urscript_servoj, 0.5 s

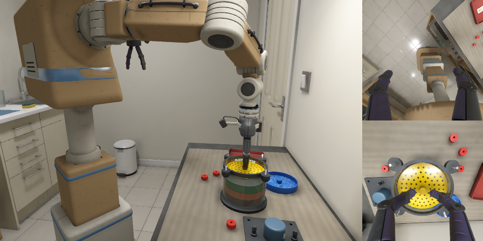R joints 87 67 -112 87 -64 0 76, 341 -503 152, 0 1 -100, 83 56 1, 29, tips 0 -23 146, 0 23 147. L joints 127 13 -95 105 -84 36 -88, 326 117 444, 0 0 -100, 0 -100 0, 126, tips 0 75 146, 0 -74 147. Torso joints 671. Base. Camera -256 -869 467, 64 72 -25, 75 -67 -2
servoj([1.5145, 1.1660, -1.9628, 1.5133, -1.1175, 0.0053, 1.3343]) # right
rq_move(196) # right
set_thumb([0.000, -0.023, 0.146]) # right
set_index([0.000, 0.023, 0.147]) # right
servoj([2.2228, 0.2296, -1.6614, 1.8317, -1.4593, 0.6264, -1.5320]) # left
rq_move(0) # left
set_thumb([0.000, 0.075, 0.146]) # left
set_index([0.000, -0.074, 0.147]) # left
set_torso([0.671])
set_base([0.000, 0.000, 0.0000])

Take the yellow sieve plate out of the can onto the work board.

servoj([1.4727, 1.1515, -1.9660, 1.4855, -1.0722, 0.0015, 1.3243]) # right
rq_move(228) # right
set_thumb([0.000, -0.014, 0.146]) # right
set_index([0.000, 0.014, 0.147]) # right
servoj([2.2230, 0.2282, -1.6619, 1.8299, -1.4596, 0.6269, -1.5328]) # left
set_base([0.000, 0.000, 0.0005])
